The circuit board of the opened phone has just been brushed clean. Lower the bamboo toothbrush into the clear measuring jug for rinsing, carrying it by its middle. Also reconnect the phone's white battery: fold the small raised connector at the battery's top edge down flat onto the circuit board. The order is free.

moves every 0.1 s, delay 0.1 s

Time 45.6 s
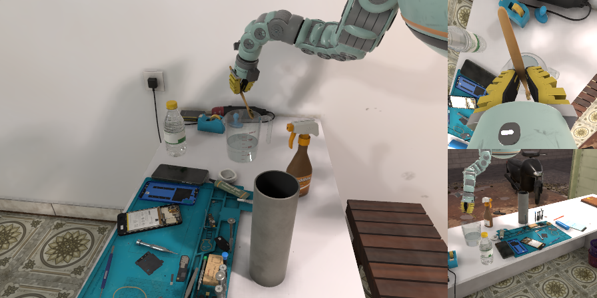C533 R511602501485594530589500546009e556552469

hold
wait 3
R499500499
hold
hold
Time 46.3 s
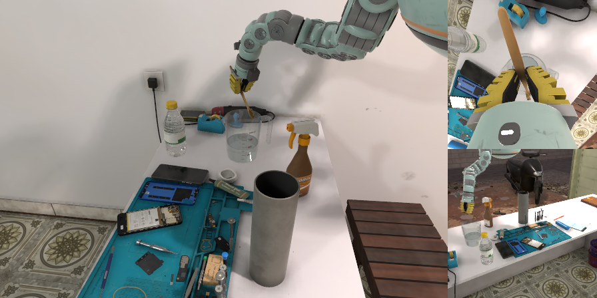C533 R511601501485594530589500546009e556552469

R500501500501501501500
R500505500503501502500
R500510500506500503500
R499518500510500505500
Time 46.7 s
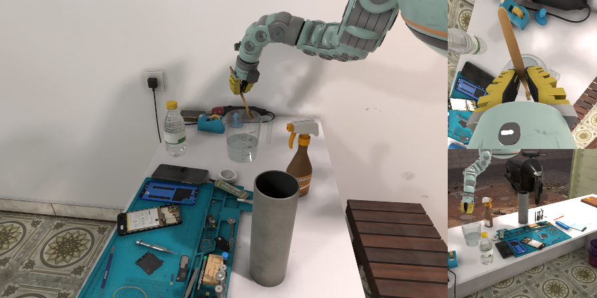C533 R511603501484593533589500545009e557553468

R499524499514500508500
R500529498515500509500
R501532498513500508500
R501533498509500505500
